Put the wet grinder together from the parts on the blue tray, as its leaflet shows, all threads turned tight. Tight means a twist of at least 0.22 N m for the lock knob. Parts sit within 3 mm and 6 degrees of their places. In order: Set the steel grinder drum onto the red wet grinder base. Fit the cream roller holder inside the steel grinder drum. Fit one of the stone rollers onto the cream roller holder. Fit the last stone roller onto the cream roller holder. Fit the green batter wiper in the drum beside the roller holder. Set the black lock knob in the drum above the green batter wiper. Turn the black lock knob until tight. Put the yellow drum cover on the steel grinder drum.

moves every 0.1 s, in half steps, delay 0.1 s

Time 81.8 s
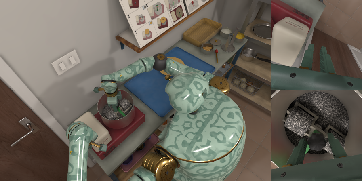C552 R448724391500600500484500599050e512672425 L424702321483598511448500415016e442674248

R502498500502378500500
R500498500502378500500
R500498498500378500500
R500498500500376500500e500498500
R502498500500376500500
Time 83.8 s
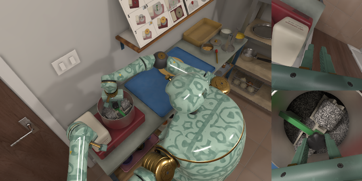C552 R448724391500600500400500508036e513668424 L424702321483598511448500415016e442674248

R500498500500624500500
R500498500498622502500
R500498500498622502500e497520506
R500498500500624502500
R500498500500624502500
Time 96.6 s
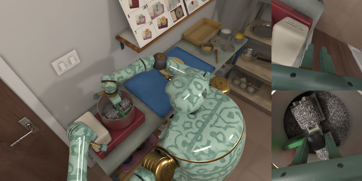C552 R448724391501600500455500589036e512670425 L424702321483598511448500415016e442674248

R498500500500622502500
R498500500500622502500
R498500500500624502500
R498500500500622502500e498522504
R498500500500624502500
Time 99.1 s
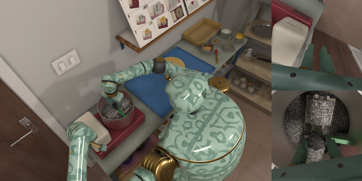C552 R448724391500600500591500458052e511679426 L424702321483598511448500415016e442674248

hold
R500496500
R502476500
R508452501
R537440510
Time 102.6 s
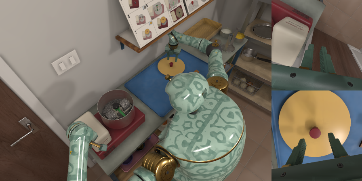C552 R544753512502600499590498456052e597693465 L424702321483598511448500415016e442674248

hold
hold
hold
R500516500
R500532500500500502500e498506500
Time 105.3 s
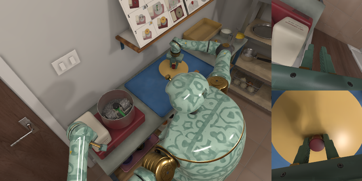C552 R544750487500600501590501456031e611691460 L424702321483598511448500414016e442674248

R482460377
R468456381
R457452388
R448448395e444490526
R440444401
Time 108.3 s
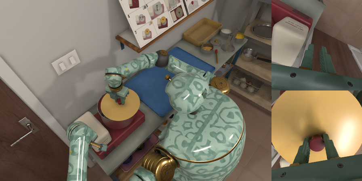C552 R455708388500600500590500456031e515669428 L424702321483598511448500414016e442674248

R454514521
R475522510
R494524503
R502522502
R502514500
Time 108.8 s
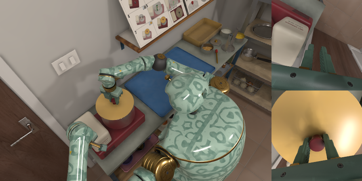C552 R448713391500600500590500456031e512671424 L424702321483598511448500415016e442674248

hold
hold
R502498500
hold
R502500500500500500525
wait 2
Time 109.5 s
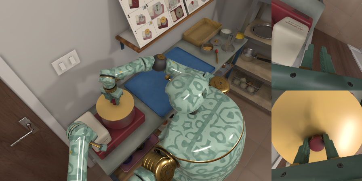C552 R448715391500600500590500456032e512672424 L424702321483598511448500415016e442674248

hold
R500488500
R500466500
R508444497
R518426494
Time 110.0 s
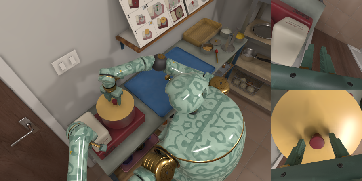C552 R448712391500600500590500456056e512670424 L424702321483598511448500415016e442674248

R535424491
R555430485
R561448482
R553464485
R535478489
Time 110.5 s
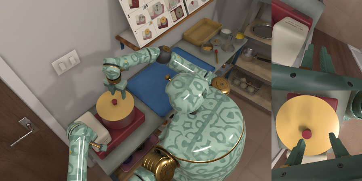C552 R458694388499600500590501456056e517659426 L424702321483598511448500415016e442674248

R516490494
R506498499
hold
R502500500
hold
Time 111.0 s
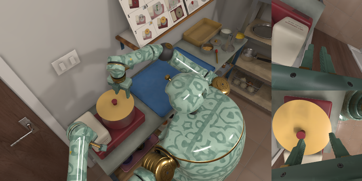C552 R462692387500600500590500456056e519658428 L424702321483598511448500415016e442674248

hold
hold
hold
hold
hold
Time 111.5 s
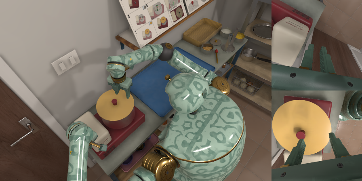C552 R462692387500600500590500456056e519658428 L424702321483598511448500415016e442674248

hold
hold
hold
hold
hold
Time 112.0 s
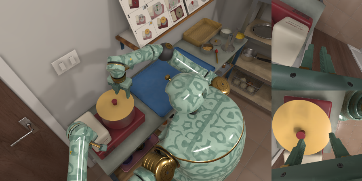C552 R462692387500600500590500456056e519658428 L424702321483598511448500415016e442674248

done
